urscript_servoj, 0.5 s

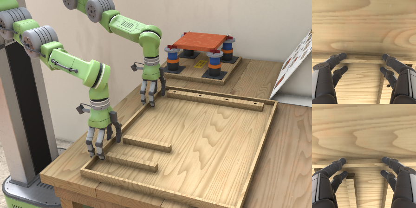R joints 21 49 17 23 146 107 35, 640 -413 830, 0 0 -100, 1 100 0, 85, tips 18 -51 147, 18 51 146, -18 51 146, -18 -51 147. L joints -22 55 12 18 148 102 80, 644 -33 829, 0 0 -100, 1 100 0, 85, tips 18 51 147, 18 -50 147, -18 -50 147, -18 50 147. Torso joints 691. Base. Camera 1241 -1290 1515, -38 81 -46, 91 40 -5
servoj([0.3672, 0.8467, 0.2917, 0.4068, 2.5458, 1.8757, 0.6165]) # right
rq_move(83) # right
set_thumb([0.018, -0.051, 0.147]) # right
set_index([0.018, 0.051, 0.146]) # right
set_middle([-0.018, 0.051, 0.146]) # right
set_ring([-0.018, -0.051, 0.147]) # right
servoj([-0.3883, 0.9552, 0.2114, 0.3096, 2.5873, 1.7779, 1.3998]) # left
rq_move(84) # left
set_thumb([0.018, 0.051, 0.147]) # left
set_index([0.018, -0.050, 0.147]) # left
set_middle([-0.018, -0.050, 0.147]) # left
set_ring([-0.018, 0.050, 0.147]) # left
set_torso([0.691])
set_base([0.000, 0.000, 0.0000])

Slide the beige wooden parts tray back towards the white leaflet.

servoj([0.3676, 0.8515, 0.2874, 0.4049, 2.5489, 1.8729, 0.6165]) # right
rq_move(82) # right
set_thumb([0.019, -0.051, 0.147]) # right
set_middle([-0.018, 0.050, 0.147]) # right
set_ring([-0.018, -0.050, 0.147]) # right
servoj([-0.3878, 0.9610, 0.2052, 0.3088, 2.5878, 1.7729, 1.4020]) # left
rq_move(82) # left
set_index([0.018, -0.051, 0.147]) # left
set_base([0.020, 0.000, 0.0001])
